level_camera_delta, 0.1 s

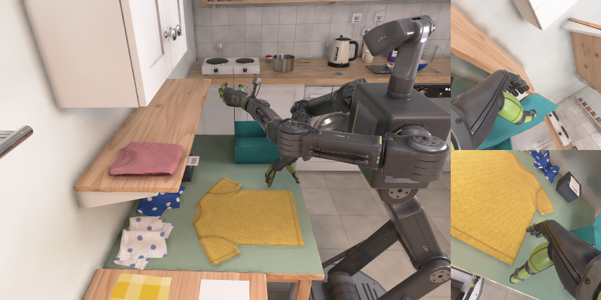R 220 754 1001, 15 99 -1, -99 15 6, 96, tips 15 -12 123, 21 106 124, 4 106 125, -13 107 122, -28 104 102. L 23 423 1253, 4 -3 100, 100 5 -4, 47, tips 15 -16 125, 21 -78 125, 4 -78 125, -13 -78 122, -27 -80 109. Base. Camera 1625, -1 51 86, 100 3 0

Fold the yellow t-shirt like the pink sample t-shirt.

R500500500500500500500t500500500m500500500r500501500 L501499489499500500498t500499500i500502500m500502500r500501500l500502500 B500500500
